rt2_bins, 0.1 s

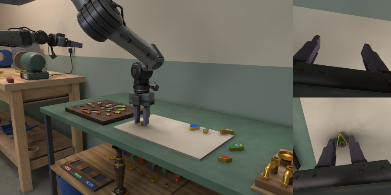R 337 -368 28, 0 0 -100, 21 -98 0, 32. L 414 246 339, 98 -3 -17, 4 100 4, 94. Base. Camera -305 -985 323, 72 66 -21, 68 -74 1

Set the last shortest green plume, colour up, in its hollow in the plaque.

0 128 128 128 128 128 128 255 128 128 128 128 128 128 0 128 128 128
